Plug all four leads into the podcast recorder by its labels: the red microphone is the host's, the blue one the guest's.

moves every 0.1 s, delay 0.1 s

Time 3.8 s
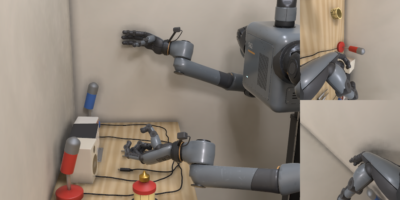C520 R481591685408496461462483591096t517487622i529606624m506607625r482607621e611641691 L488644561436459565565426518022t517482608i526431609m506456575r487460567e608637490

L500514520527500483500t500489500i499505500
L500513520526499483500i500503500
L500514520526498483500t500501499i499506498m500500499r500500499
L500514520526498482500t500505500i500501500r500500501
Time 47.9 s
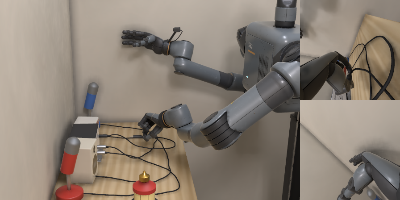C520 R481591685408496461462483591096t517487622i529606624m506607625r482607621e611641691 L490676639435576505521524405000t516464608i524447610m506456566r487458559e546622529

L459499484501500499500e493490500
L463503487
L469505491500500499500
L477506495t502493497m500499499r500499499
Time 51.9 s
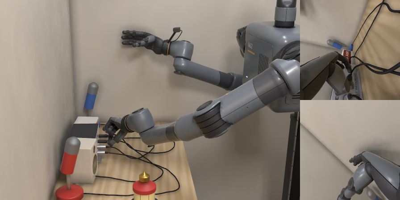C520 R481591685408496461462483591096t517487622i529606624m506607625r482607621e611641691 L460679632436577505521524405000t516467608i525445609m506455563r486457557e544620537

Lt501502499r500503507
Lm500500506r500502507
Lm500500506r500501505
Lm500500505r500500503
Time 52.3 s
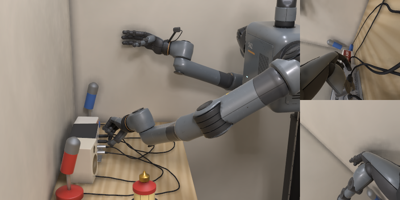C520 R481591685408496461462483591096t517487622i529606624m506607625r482607621e611641691 L460679632436577506521524405006t517469608i525439609m506456570r487460564e544620537

Lm500500504r500500502
hold
hold
Lt500495500i499505500
hold
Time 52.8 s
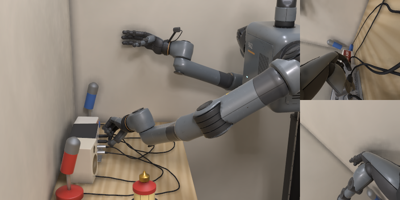C520 R481591685408496461462483591096t517487622i529606624m506607625r482607621e611641691 L460679632436577506521524405004t517469607i525439609m506456575r487460566e544620537

Li499505500
Lt500497500i499505500
Li499505500
Lt500497500i499505500
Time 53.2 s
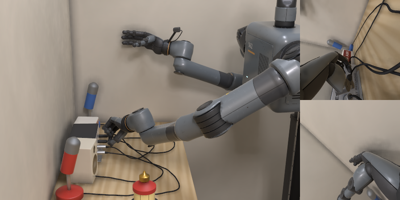C520 R481591685408496461462483591096t517487622i529606624m506607625r482607621e611641691 L460679632436577505521524405000t517464608i525446609m506456575r487460566e544620537

Lt501501500i500501499
Lt501495498i500505497m500500499r500500499
Lt501491495i499509494m500500497r500500497
Lt502488494i499511493
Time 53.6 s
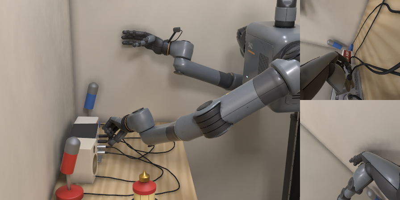C520 R481591685408496461462483591096t517487622i529606624m506607625r482607621e611641691 L460679632436577505521524405000t517464608i524447609m506456574r487460566e544620537

L499500500m500500497r500500497
L497500499m500500497r500500497
L495501498m500500497
L493502498m500500497r500500497
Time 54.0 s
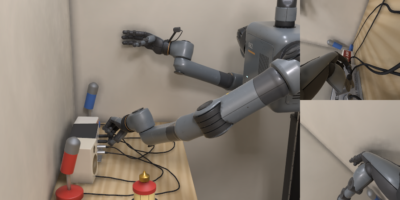C520 R481591685408496461462483591096t517487622i529606624m506607625r482607621e611641691 L460679632436577506520524405000t517464608i524447609m506456570r487460562e544620538

L491502497m500500497r500500497
L489502496
L490503496m500500497r500499498
hold
